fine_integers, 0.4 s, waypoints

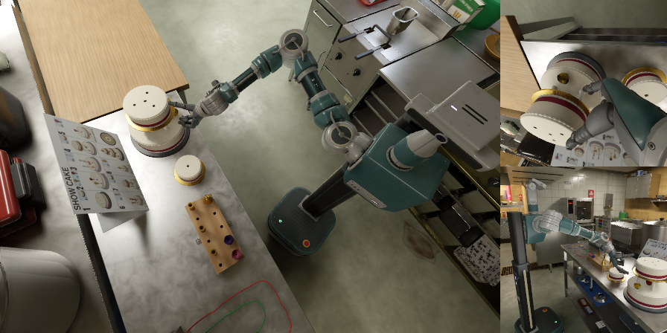R 283 -738 1023, 52 -84 -15, -10 12 -99, 96, tips 15 -13 123, 24 104 125, 6 106 125, -10 40 66, -21 39 59. Base. Camera 567 -173 1822, -35 -21 -91, -65 75 8
28277,-73793,102321,-6149,20666,-17811,9600,1463,-1269,12268,2388,10420,12481,633,10639,12518,-1002,4036,6576,-2125,3895,5943,0,0,0

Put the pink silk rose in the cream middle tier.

27494,-72594,102310,-6137,20672,-17802,9600,1519,-1211,12317,2427,10681,12422,625,10587,12510,-1005,4035,6589,-2091,3902,5950,-5,2,0
